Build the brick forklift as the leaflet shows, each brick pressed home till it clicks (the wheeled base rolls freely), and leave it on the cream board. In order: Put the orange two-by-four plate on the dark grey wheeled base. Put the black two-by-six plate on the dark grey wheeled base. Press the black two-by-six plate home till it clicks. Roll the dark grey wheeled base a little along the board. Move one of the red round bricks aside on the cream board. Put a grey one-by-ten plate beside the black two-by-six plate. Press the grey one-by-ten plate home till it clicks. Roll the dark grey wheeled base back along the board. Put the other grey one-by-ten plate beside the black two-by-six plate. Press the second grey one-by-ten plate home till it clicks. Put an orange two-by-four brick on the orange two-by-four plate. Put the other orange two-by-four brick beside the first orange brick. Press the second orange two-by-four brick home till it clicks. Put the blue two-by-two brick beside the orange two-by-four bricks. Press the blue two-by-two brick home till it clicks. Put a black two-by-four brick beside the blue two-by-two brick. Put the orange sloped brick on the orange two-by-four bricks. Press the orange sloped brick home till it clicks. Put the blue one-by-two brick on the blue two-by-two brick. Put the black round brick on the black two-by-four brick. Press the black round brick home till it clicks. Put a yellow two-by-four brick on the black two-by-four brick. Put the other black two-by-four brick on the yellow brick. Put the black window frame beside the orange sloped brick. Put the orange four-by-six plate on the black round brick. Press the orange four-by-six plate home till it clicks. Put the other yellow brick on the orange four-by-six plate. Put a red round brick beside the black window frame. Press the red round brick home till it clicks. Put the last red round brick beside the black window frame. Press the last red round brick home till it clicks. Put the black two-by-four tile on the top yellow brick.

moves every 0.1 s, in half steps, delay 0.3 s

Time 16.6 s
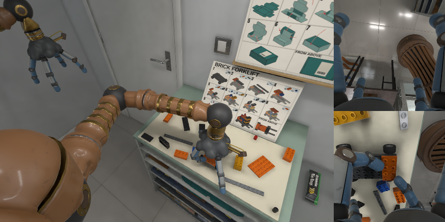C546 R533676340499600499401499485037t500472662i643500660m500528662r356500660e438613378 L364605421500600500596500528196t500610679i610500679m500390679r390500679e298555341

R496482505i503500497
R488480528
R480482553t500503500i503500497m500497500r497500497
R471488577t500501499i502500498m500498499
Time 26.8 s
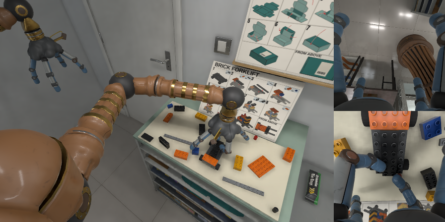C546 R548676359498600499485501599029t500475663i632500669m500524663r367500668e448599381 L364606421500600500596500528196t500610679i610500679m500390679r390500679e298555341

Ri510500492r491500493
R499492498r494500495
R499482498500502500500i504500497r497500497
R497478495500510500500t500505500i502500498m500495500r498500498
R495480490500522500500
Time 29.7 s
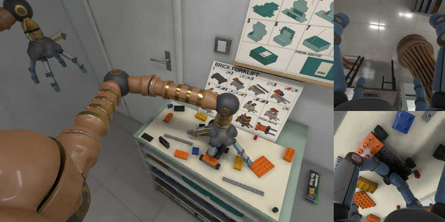C546 R543676352500600500560499580008t500486660i646500657m500514660r355500658e444597381 L363605420500600500596500528196t500610679i610500679m500390679r390500679e298555341

R497534497i495500505r505500504e495528496
R499536498i492500506r504500504
R499536498i492500506r507500505
R497538497i493500505m500505507r505500504
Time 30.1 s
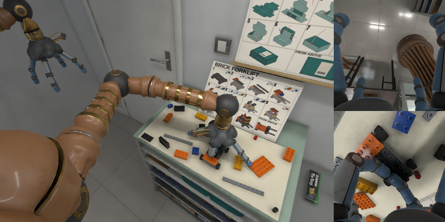C546 R543678352501600501560499580002t500489656i642500660m500510656r358500661e444599381 L363606420500600500596500528196t500610679i610500679m500390679r390500679e299555341

R497538497i495500503r501500501
R498528499
R498508499
R498494499
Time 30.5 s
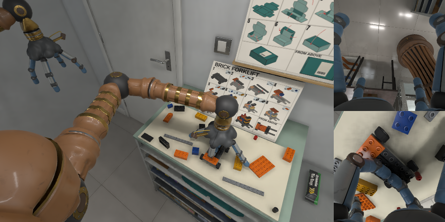C546 R543678352501600501560499580000t500491654i634500667m500509653r367500668e444599381 L363605420500600500596500528196t500610679i610500679m500390679r390500679e299555341

R499486498
R497482495
R495482494m500503503
Ri502500499m500501501r499500499
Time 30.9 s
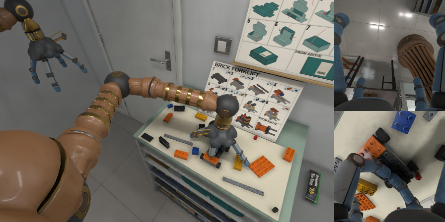C546 R543678353500600500560500580000t500490657i631500668m500509657r362500665e444598381 L364606421500600500596500528196t500610679i610500679m500390679r390500679e299555341

Rt500498501i507500496m500503501r496500497
R501498498t500495501i510500493m500505502r495500496
Rt500495501i511500491m500505502r495500496
Ri508500493m500504501r495500496
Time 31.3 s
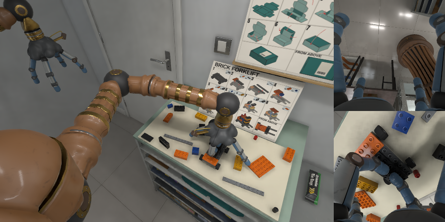C546 R543675352500600500560500580009t500486662i633500667m500514661r362500665e444597381 L363605421500600500596500528196t500610679i610500679m500390679r390500679e298555341

Rr495500496
hold
hold
R499492498
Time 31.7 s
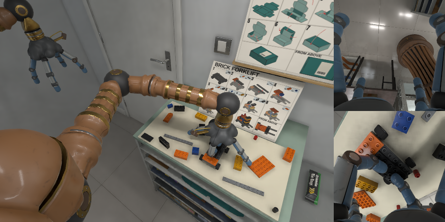C546 R543675352500600500560500580020t500480663i645500658m500519663r357500660e444596381 L364605421500600500596500528196t500610679i610500679m500390679r390500679e298555341

R499486498t500503500m500497500
R500480500t500501499i500500501m500498499
R500480500t500502499i495500504m500497498r504500504
R499492498i499500500m500499500r500500499
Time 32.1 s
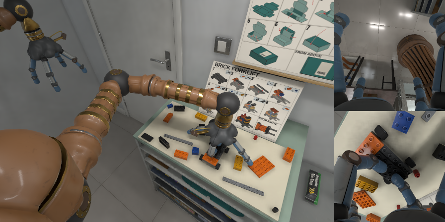C546 R543674352500600500560500580020t500480663i646500658m500520663r354500658e444596382 L364605421500600500596500528196t500610679i610500679m500390679r390500679e298555341

R499504498t500502499i499500501m500498499r502500502
R499506498i501500499r505500504
Rt500501501i506500495m500499501r498500499
Rt500500501i504500497m500499500r499500499
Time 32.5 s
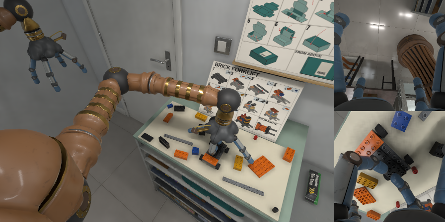C546 R543672353500600500560500580015t500483662i640500663m500517662r356500659e444595382 L364605421500600500596500528196t500610679i610500679m500390679r390500679e298555341

Rt500501500i499500501m500498499r502500502
R499500498i501500499m500499500r498500498
R501508498t500499500m500501501
R501514498t500501500i501500499m500499500r499500499
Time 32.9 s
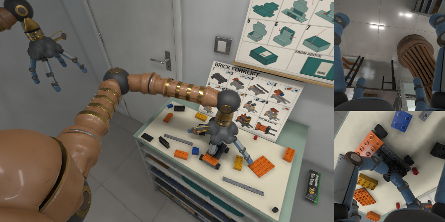C546 R543673353500600500560500580013t500484662i645500658m500516662r356500659e444595382 L364605421500600500596500528196t500610679i610500679m500390679r390500679e298555341

R501514498t500500501i503500497m500500501r495500496
R499510498m500500501
R499506498r497500497
R499504498i504500496
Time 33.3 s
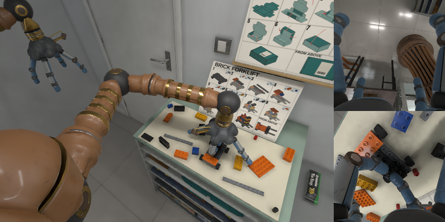C546 R543675353500600500560500580011t500484662i643500660m500515662r358500661e444596381 L364605421500600500596500528196t500610679i610500679m500390679r390500679e298555341

hold
R497504497m500501501
R496504493
R493504490i503500497
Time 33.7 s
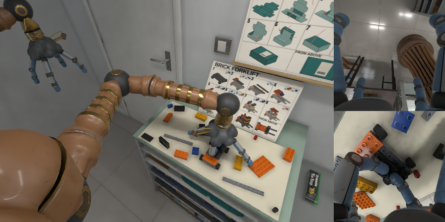C546 R543676353500600500560500580010t500485662i643500660m500515662r354500658e444597381 L363605421500600500596500528196t500610679i610500679m500390679r390500679e298555341

R489502486t500499502m500502502
R487502486t500498502
R488502484m499503502
R487502482t500498503i503500497
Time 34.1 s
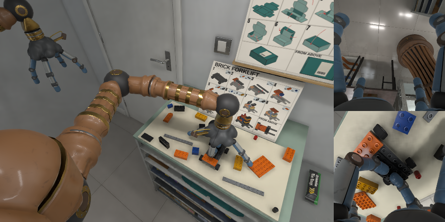C546 R542676351500600500560500580010t500485662i643500661m500515662r354500658e443597381 L364606421500600500596500528196t500610679i610500679m500390679r390500679e298555341

R487502482m499503503e488514499
R488504484t500497503e492514498
R489504486i503500497
R491504489
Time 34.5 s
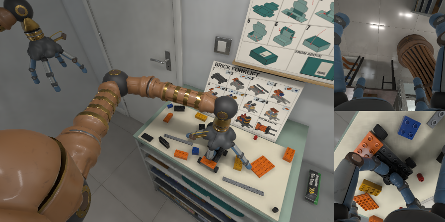C546 R540676348500600501560499580010t500486662i642500661m500515662r354500658e442598381 L364606421500600500596500528196t500610679i610500679m500390679r390500679e298555341

R494504492t500496503i503500497
R495504494i503500497m500503503
Ri503500497
Rt500496504i503500497m500504504
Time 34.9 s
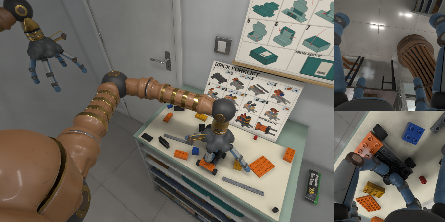C546 R538676346500600501560499580010t500485662i640500663m500515662r354500658e441598381 L364605421500600500596500528196t500610679i610500679m500390679r390500679e298555341

R497500497i503500497
R499498498i504500496
R499494498t500496503m500504503
R499488498i506500495
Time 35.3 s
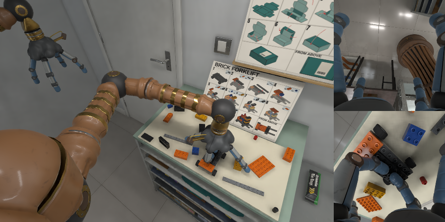C546 R538676346500600500560500580011t500484663i637500665m500515663r354500658e441598381 L364606421500600500596500528196t500610679i610500679m500390679r390500679e298555341

Rt500498501m500501500
Rt500502498m500498498
Rt500503497i505500496
Ri505500496m500498498
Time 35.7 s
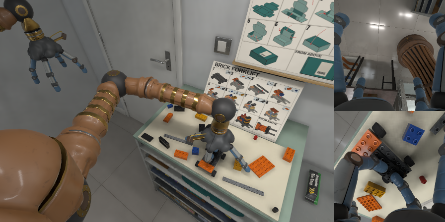C546 R538675346500600500560500580018t500481666i638500665m500518666r354500658e441597381 L364606421500600500596500528196t500610679i610500679m500390679r390500679e298555341

R499496498i505500496
R498488499t500501500i504500496
R501478504500496500500i503500497
R511476526500484500500
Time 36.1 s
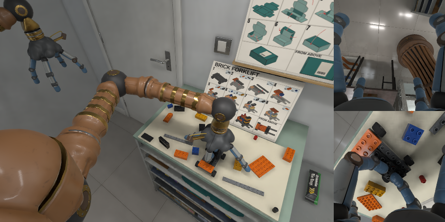C546 R538674346500600500560500580013t500483663i642500661m500516663r354500658e441597381 L364605421500600500596500528196t500610679i610500679m500390679r390500679e298555341

R521482550500470500500t500497500m500502500
R529490573500458500500t500496500m500504500
R534496589500450500500t500496500
R532506582501452498500
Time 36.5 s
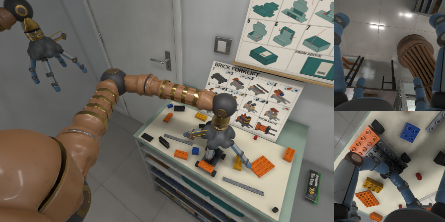C546 R540670350500600500553500585012t500484663i646500658m500516663r354500658e442594382 L364605421500600500596500528196t500610679i610500679m500390679r390500679e298555341

R525516566502460499500
R513518539502476499500e509524496
R506518516502490499500e505520497
R501510502
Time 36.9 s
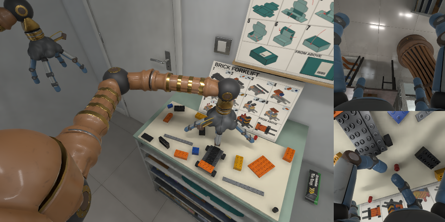C546 R547671368500600499520501598021t500480663i646500658m500520663r354500658e445595382 L364606421500600500596500528196t500610679i610500679m500390679r390500679e298555341

hold
hold
hold
R500510500
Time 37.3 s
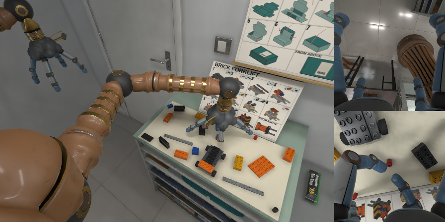C546 R549674372500600500512500599021t500480663i646500658m500520663r354500658e445597381 L364606421500600500596500528196t500610679i610500679m500390679r390500679e298555341

R500522500
R501528498
R501526498
R499522498
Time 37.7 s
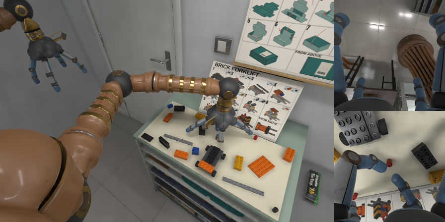C546 R549676373500600500512500599021t500480663i646500658m500520663r354500658e445599381 L364605421500600500596500528196t500610679i610500679m500390679r390500679e298555341

R497516497
R497510497
R499504498
hold
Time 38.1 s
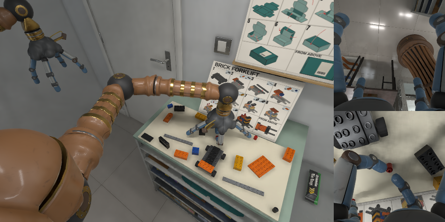C546 R549682373500600500512500599021t500480663i646500658m500520663r354500658e446601381 L364606421500600500596500528196t500610679i610500679m500390679r390500679e298555341

hold
Rt500505500m500495500
hold
Rt500505500m500495500
Rt500506500m500494500
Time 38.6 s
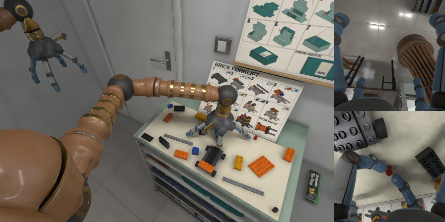C546 R549683373500600500512500599021t500480663i646500658m500520663r354500658e446602381 L364606421500600500596500528196t500610679i610500679m500390679r390500679e298555341

Rt500502498i499500501m500497497r501500501
Rt500502497i493500506m500496496r507500506
hold
Ri492500506r508500506
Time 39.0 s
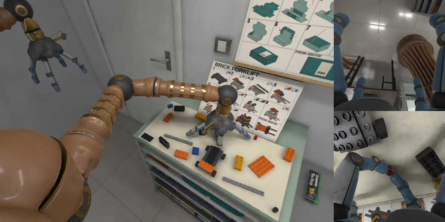C546 R549683373500600500512500599011t500485664i646500658m500516665r354500658e446602381 L364605421500600500596500528196t500610679i610500679m500390679r390500679e298555341

Ri492500506r508500506
Ri492500506r508500506
Ri492500505r508500505
R499494498
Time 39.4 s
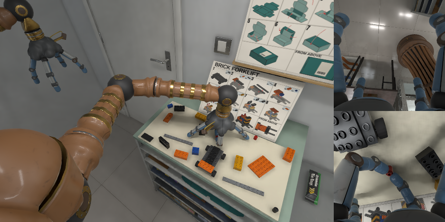C546 R549684373500600500512500599011t500484663i638500664m500515663r362500664e446602381 L364606421500600500596500528196t500610679i610500679m500390679r390500679e298555341

R500486500i496500503r504500502
R507476496i497500502r503500502
R520464487
R542466477
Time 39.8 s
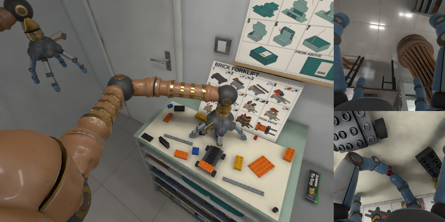C546 R549682373500600500512500599011t500484663i629500670m500515663r372500670e446601381 L364606421500600500596500528196t500610679i610500679m500390679r390500679e298555341

R568478466
R585492458
R590500456e591512481
R578506460
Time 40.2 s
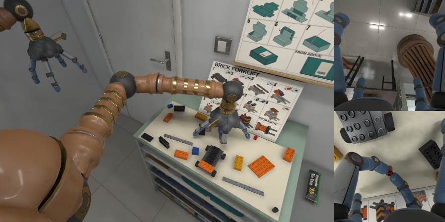C546 R556677370500600500512500599011t500484663i626500672m500515663r374500672e456598380 L363606421500600500596500528196t500610679i610500679m500390679r390500679e298555341

R560514467
R537516480
R518516489
R506514495
